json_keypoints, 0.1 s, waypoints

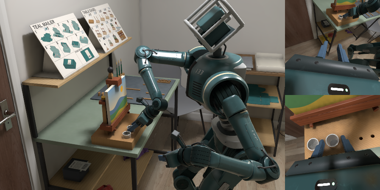R 431 -62 68, 67 -26 -70, -36 -93 0, 54. L 312 357 167, 44 -76 -48, -87 -50 -1, 32. Base. Camera 441 1317 835, -5 -92 -39, -100 6 -3
{"right": {"points": [350.5, -30.4, 151.4, 444.3, -27.1, 67.9, 417.6, -96.3, 68.1]}, "left": {"points": [259.2, 447.5, 225.2, 289.4, 343.7, 166.9, 334.3, 369.5, 167.3]}, "base": [0.0, 0.0, 0.000]}

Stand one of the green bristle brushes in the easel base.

{"right": {"points": [335.0, -24.4, 166.1, 429.1, -21.1, 82.9, 402.5, -90.3, 83.1]}, "left": {"points": [259.5, 447.7, 225.1, 289.2, 343.8, 166.8, 334.1, 369.4, 167.0]}, "base": [-0.2, -0.1, 0.000]}
